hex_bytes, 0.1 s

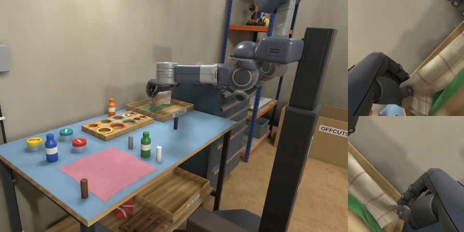R 2 372 1588, -30 93 22, -87 -36 34, 3, tips 15 34 123, 21 47 124, 4 55 124, -12 47 122, -28 49 109. L -100 383 1439, -30 93 22, 59 37 -72, 0, tips 15 -43 125, 20 -56 125, 3 -51 126, -12 -47 122, -27 -49 110. Base. Camera 501, 2 33 94, 100 -7 0

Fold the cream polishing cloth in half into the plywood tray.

80C7CC81B813803802FFF80080080080080080080080080080080080080080080080D83381A7F7803800FFF800800800800800800800800800800800800800800800800800800
